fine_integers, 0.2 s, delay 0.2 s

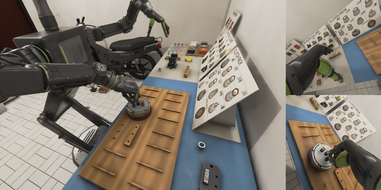R 437 -111 108, 10 5 -99, 88 46 11, 0, tips 15 37 124, 25 55 126, 5 45 122, -10 43 56, -22 42 51. L 494 292 318, 0 0 -100, -100 0 0, 96, tips 15 12 123, 21 -106 124, 4 -106 125, -13 -107 122, -28 -104 102. Base. Camera 625 -566 505, -23 77 -60, 97 24 -7
43720,-11054,10829,15857,26326,1455,0,1470,3672,12405,2538,5532,12592,529,4463,12177,-1034,4302,5568,-2186,4170,5082,49446,29190,31754,22206,-22206,-13,9600,1509,1199,12309,2108,-10565,12424,399,-10619,12530,-1253,-10690,12154,-2813,-10437,10222,0,0,0

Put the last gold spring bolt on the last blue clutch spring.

43742,-11198,10716,22089,21514,882,0,1965,5116,11898,2094,4099,11986,592,4426,12099,-1058,4336,5545,-2144,4165,5080,49519,29185,31711,22198,-22193,-16,9600,1509,1199,12309,2108,-10565,12424,399,-10619,12530,-1253,-10690,12154,-2813,-10437,10222,6,0,3
